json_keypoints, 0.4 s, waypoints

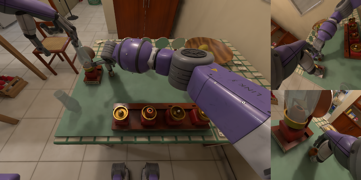R 615 151 43, 0 0 -100, 92 39 0, 38, tips 15 20 124, 24 73 125, 6 73 126, -10 40 66. L 458 230 306, -1 0 -100, -63 77 0, 66, tips 15 -6 124, 24 -87 126, 6 -87 125, -10 -40 66. Base. Head 0 56. Camera 175 0 482, 57 0 -82, 0 -100 0
{"right": {"points": [615.2, 151.6, 163.4, 588.1, 140.0, 43.4, 641.8, 162.5, 43.3], "thumb": [15.1, 19.6, 124.4], "index": [23.7, 72.6, 125.3], "middle": [6.3, 73.1, 125.6], "ring": [-9.8, 40.1, 66.0]}, "left": {"points": [459.0, 230.7, 425.9, 430.5, 263.4, 306.0, 485.0, 196.8, 305.7], "thumb": [14.8, -6.4, 124.5], "index": [23.8, -87.5, 125.6], "middle": [6.2, -87.2, 125.2], "ring": [-9.8, -40.3, 66.1]}, "base": [0.0, 0.0, 0.000], "head": [-0.001, 0.970]}

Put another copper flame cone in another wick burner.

{"right": {"points": [615.0, 151.6, 161.3, 600.2, 145.1, 41.3, 629.7, 157.4, 41.3], "thumb": [15.0, 25.4, 123.6], "index": [23.9, 65.1, 124.7], "middle": [6.3, 65.2, 124.9], "ring": [-9.8, 40.1, 66.1]}, "left": {"points": [517.3, 216.6, 400.8, 477.9, 235.8, 280.9, 549.5, 186.5, 281.0], "thumb": [14.9, -5.7, 124.4], "index": [23.8, -87.9, 125.6], "middle": [6.1, -87.2, 125.2], "ring": [-9.8, -40.2, 66.2]}, "base": [-0.1, -0.1, 0.000], "head": [-0.002, 0.968]}
